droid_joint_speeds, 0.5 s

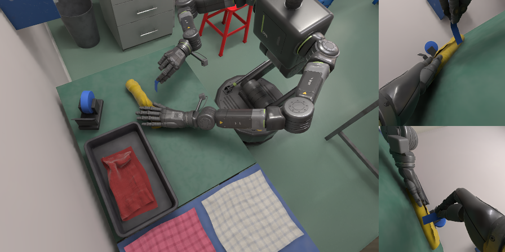R joints 82 32 -66 106 -1 -44 39, 681 -18 886, 84 10 -54, 37 62 69, 0, tips 15 42 126, 24 46 124, 7 50 127, -10 43 56, -22 42 51. L joints 110 33 -113 76 69 -5 31, 747 92 765, 39 -30 -87, -69 53 -49, 31, tips 56 -103 75, 27 -145 95, 4 -153 102, -18 -144 97, -40 -124 84. Torso joints 111. Base. Camera 920 527 1644, -28 -37 -89, -87 50 7

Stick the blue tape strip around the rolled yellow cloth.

[0.05, 0.05, -0.05, -0.08, 0.08, 0.21, -0.07, 1.00, 0.000, 0.000, 0.000, 0.000, 0.000, 0.000, 0.000, 0.000, 0.000, 0.000, 0.000, 0.000, 0.000, 0.000, 0.000, 0.02, -0.01, -0.03, -0.01, 0.03, 0.02, -0.01, 0.69, -0.002, 0.000, 0.000, 0.000, 0.004, 0.002, 0.000, 0.000, 0.000, 0.000, 0.000, 0.000, 0.000, 0.000, 0.000, 0.000, 0.000, 0.000, 0.000]
